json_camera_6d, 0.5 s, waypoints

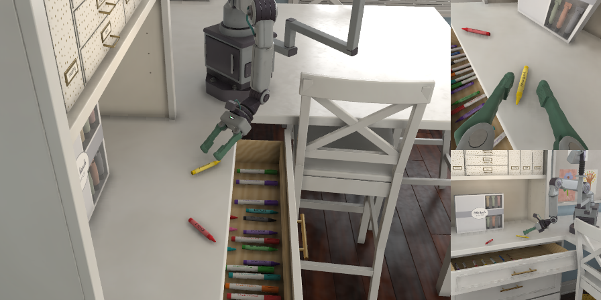R -36 1 1405, -62 75 -22, -65 -34 68, 43. Camera 1727, 0 -83 -56
{"arm": {"position": [-0.036, 0.001, 1.405], "rotation": [-0.431, -0.567, -0.702, -0.654, -0.340, 0.676], "gripper": 0.043}}

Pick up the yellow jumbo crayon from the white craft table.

{"arm": {"position": [-0.026, 0.025, 1.414], "rotation": [-0.416, -0.555, -0.720, -0.683, -0.332, 0.650], "gripper": 0.040}}
